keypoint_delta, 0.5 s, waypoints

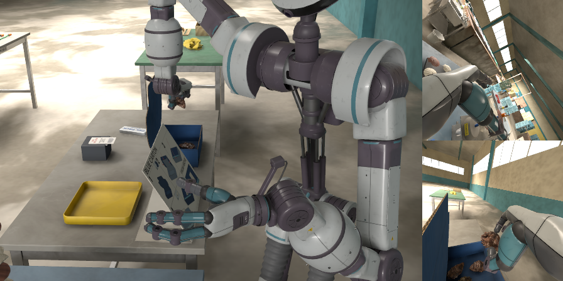R -144 674 2034, -9 85 51, 62 -35 70, 27, tips 24 26 134, 24 92 136, 9 56 78. L -87 490 850, -94 -11 33, 33 -8 94, 119, tips 21 13 152, 30 -130 154, 6 -130 154. Base. Camera 942, 0 39 92, 100 1 0

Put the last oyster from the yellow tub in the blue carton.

R570561610501496504448497493t500506498i501495499m500500500 L500500500t500500500 B500500500
